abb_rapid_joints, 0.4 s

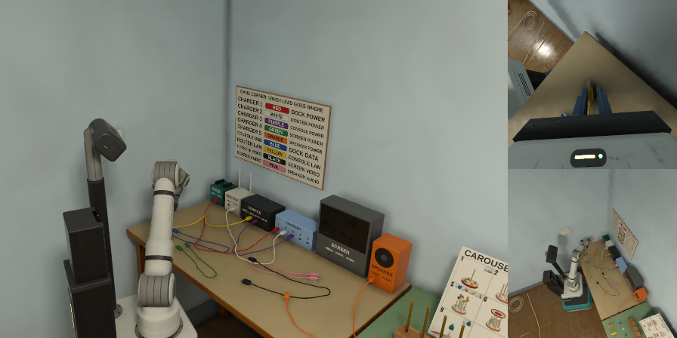R joints -62 35 85 27 75 -100, 231 533 29, -48 2 -88, 41 89 -21, 16. Torso joints 282. Base. Camera -265 -1194 970, 46 81 -36, 87 -49 3
MoveAbsJ [-62.2,34.9,85.5,26.8,74.9,-100.4], vmax, fine, tool0;
g_MoveTo 16.2;
Set_torso [282.0];
Set_base [0.0,0.0,0.0];

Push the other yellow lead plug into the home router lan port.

MoveAbsJ [-62.2,34.4,86.6,26.8,74.2,-100.8], vmax, fine, tool0;
g_MoveTo 16.0;
